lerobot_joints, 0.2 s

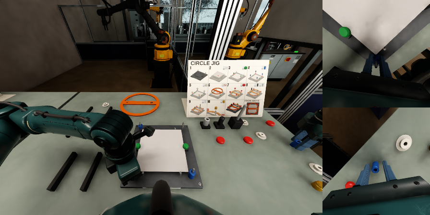R joints 118 89 -122 88 -90 87 -60, 376 -564 875, 0 -1 -100, -86 50 0, 37. L joints 82 35 -83 140 87 -96 44, 260 95 888, 0 0 -100, -87 -50 0, 19. Torso joints 322. Base. Head 0 38. Camera 116 0 1263, 79 0 -61, 0 -100 0
{"right_j1.pos": 118.4, "right_j2.pos": 88.5, "right_j3.pos": -121.7, "right_j4.pos": 88.0, "right_j5.pos": -89.6, "right_j6.pos": 86.8, "right_j7.pos": -60.5, "right_grip.pos": 33, "left_j1.pos": 82.2, "left_j2.pos": 34.9, "left_j3.pos": -83.2, "left_j4.pos": 139.7, "left_j5.pos": 87.3, "left_j6.pos": -96.2, "left_j7.pos": 44.3, "left_grip.pos": 17, "t1.pos": 322.4, "forward.pos": 0.0, "left.pos": 0.0, "turn_left.pos": 0.0, "pan.pos": 0.1, "tilt.pos": 37.9}

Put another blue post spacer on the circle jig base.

{"right_j1.pos": 118.4, "right_j2.pos": 88.5, "right_j3.pos": -121.7, "right_j4.pos": 88.0, "right_j5.pos": -89.6, "right_j6.pos": 86.9, "right_j7.pos": -60.5, "right_grip.pos": 33, "left_j1.pos": 82.2, "left_j2.pos": 34.8, "left_j3.pos": -83.2, "left_j4.pos": 139.5, "left_j5.pos": 87.5, "left_j6.pos": -96.3, "left_j7.pos": 44.3, "left_grip.pos": 0, "t1.pos": 322.2, "forward.pos": -0.1, "left.pos": 0.0, "turn_left.pos": 0.0, "pan.pos": 0.1, "tilt.pos": 37.9}
